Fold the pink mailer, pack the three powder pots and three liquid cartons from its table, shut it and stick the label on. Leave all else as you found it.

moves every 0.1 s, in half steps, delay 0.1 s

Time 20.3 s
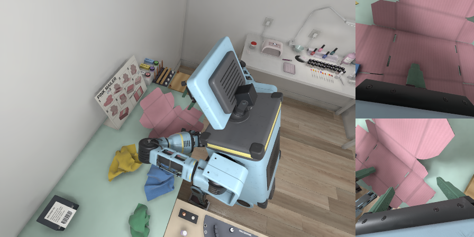C556 R532730444468593484471506596110e616689489 L520757389450575544566500575000e479694337

R569522485509470484500 L494474515497502482500
R566522480509468482500 L492488521495502474500
R552524473511468482500 L491498524496504470500e474480453
R533528464515468486500 L491502524497504468500e478484454
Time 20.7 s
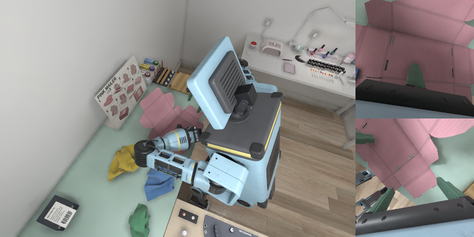C556 R546735440484598485451505587110e619688489 L519754392463583542567492574000e476690332

R513532450518470489500 L491502524497504468500e483488458
R495536438519472491500 L491502524497504468500e488494463
R484536433519472493500 L491502524496504465500e491494468
R479534436518474495500 L491500524496504465500
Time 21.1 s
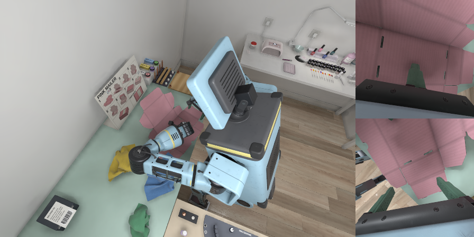C556 R548743429494600497433498574110e606692488 L517754398485590541565478572000e472687323

R484522456511484497500 L492498527497504468500
R494510479504494499500 L493500525497504468500
L493500525497504468500
L493500525496502470500
